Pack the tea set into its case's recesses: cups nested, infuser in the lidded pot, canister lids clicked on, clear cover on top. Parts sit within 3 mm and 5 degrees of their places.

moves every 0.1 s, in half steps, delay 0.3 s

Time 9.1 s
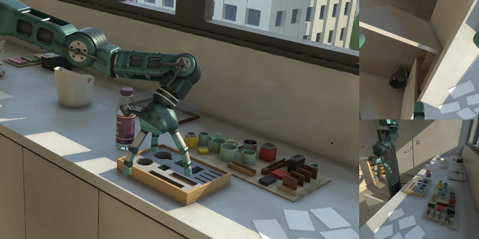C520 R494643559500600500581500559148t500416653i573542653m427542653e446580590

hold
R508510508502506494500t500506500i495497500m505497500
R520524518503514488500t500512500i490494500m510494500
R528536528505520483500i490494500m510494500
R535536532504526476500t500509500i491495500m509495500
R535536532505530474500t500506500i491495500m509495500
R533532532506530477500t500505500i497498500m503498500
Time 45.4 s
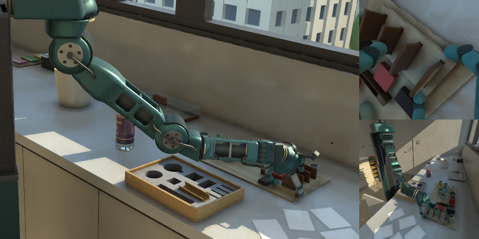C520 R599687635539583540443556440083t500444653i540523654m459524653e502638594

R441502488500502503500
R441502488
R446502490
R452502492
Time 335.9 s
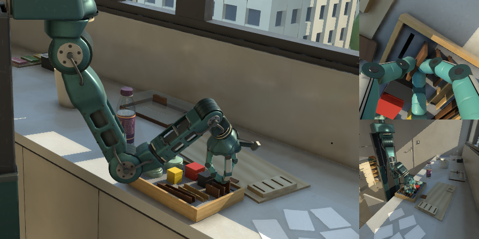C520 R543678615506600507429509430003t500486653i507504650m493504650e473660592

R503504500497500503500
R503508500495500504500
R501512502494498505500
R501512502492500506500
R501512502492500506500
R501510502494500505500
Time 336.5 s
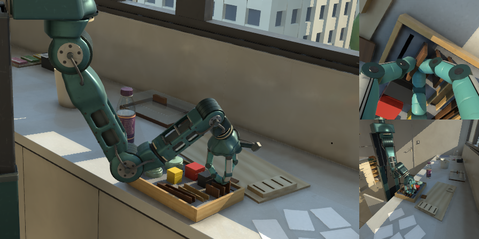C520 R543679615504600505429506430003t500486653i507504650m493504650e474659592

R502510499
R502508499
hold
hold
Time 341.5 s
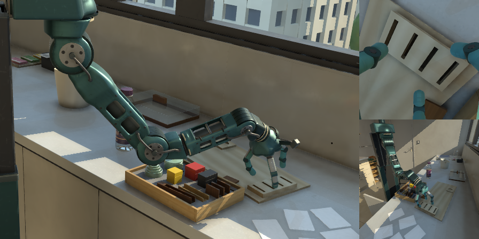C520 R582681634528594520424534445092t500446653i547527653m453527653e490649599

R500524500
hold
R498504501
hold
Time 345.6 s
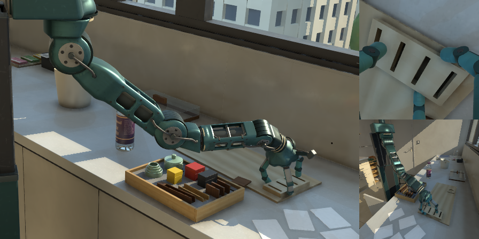C520 R596689635527594521424534445083t500444653i535520653m454527653e502637600

Ri517510501m495503500
Rt500499500i514508499m495503500
Ri502501500
Ri496498499m497502500
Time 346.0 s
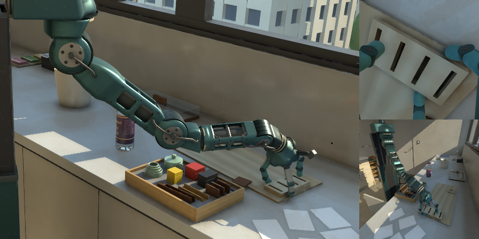C520 R596688635528594520424534445097t500440653i548528653m452528653e502637600

Rm499500501
Ri496498500m502499501
Rm504498501
Rm505497501
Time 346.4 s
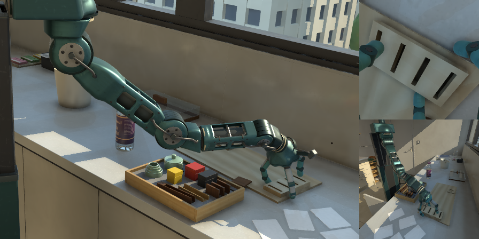C520 R596688634528594520423534446100t500440653i550529653m450529653e502637600

Rm506497500
Rm506497500
Rm505497499
Rm503498499
Rm501500499
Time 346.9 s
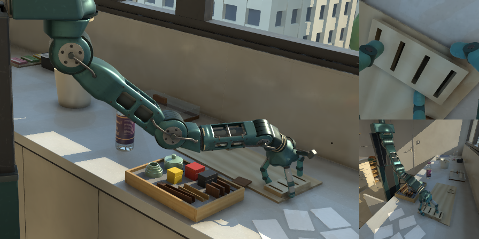C520 R596688635528594520423534446095t500440653i547527653m454526653e502637600

R502500499m498501500
R502484499m495503500
R500464500m493504501
R501444502m496502501
R501436502m499500500
R500452500i501500500m502499500
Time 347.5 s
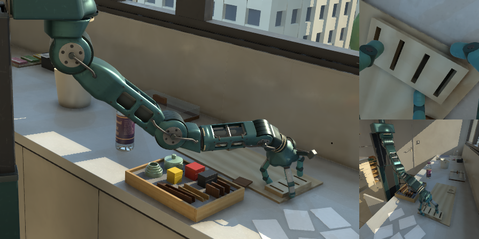C520 R596687634528594520424534445096t500440653i547527653m453527653e502637600

hold
hold
hold
R487500506489492493500t500503500i499499500
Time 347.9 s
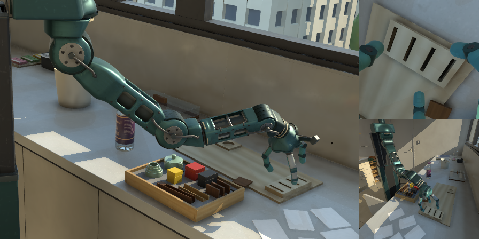C520 R596676635528594520424534445098t500440653i547527653m451529653e502636600

R470500511477486485500t500509500i494496500m506497500
R460500512470482483500t500513500i490494500m509495500
R460498512470482483500t500511500m509495500
R463500512470482486500t500511499i496497499m509495499
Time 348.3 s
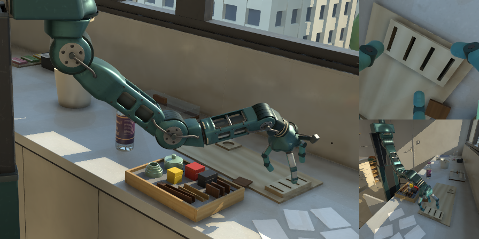C520 R594676635530594516427534441097t500442653i547527653m451528653e499640602

R465502511470484486500t500505499i496498499m505497499
R465502511470484486500t500504500m504498500
R462502510469484487500t500505499i490494498m508495498
R463500512468484490500t500501500i499499500m501499500
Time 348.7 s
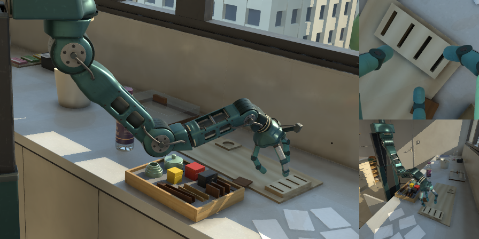C520 R587676637541591501439528426072t500456652i538522653m461522653e491647605

R463500512468484490500t500505499i493496499m507496498
R465500511468484490500t500499501i503502501m497502501
R464502509467484491500
R465502511467486491500m496502501
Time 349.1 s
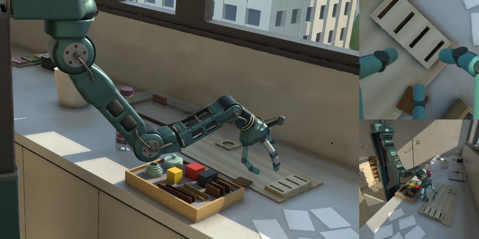C520 R579676639550586486451515414061t500460652i533519652m467519652e483651608

R463504512465486492500
R463502512467488494500
R464504509467488494500
R465508511465488495500
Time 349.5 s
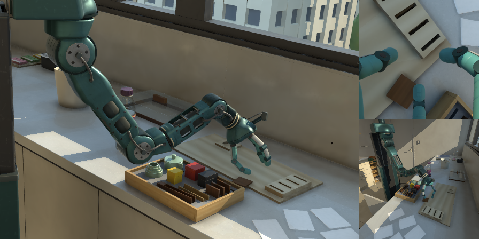C520 R572676641558576472461496408065t500459652i535520652m465520652e477654610

R466518509465488495500
R475528507475492497500
R483536504483496498500
R493526501
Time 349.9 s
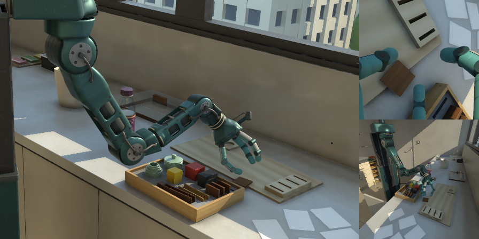C520 R564677642564565460469474408065t500459653i535520652m464521652e471657613

R498510501
hold
hold
R500500500
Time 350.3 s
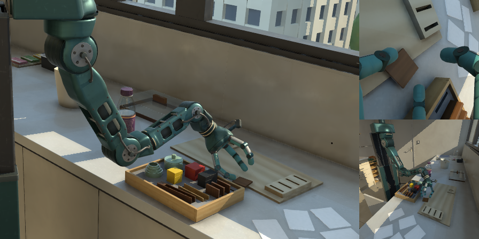C520 R561683643567560455471465411065t500459653i535520652m464521652e468658613

R500502500
R500510500
R500520497
R500522497
R499520498
R500516500
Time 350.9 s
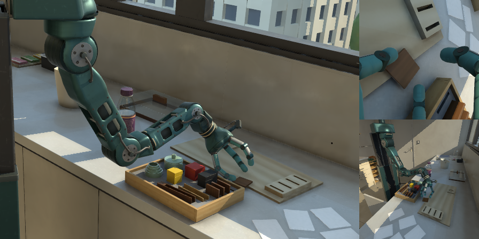C520 R562683643566560455471465411065t500459653i535520652m464521652e468658613

R500512500
R500506500
R500506500t500499500
hold
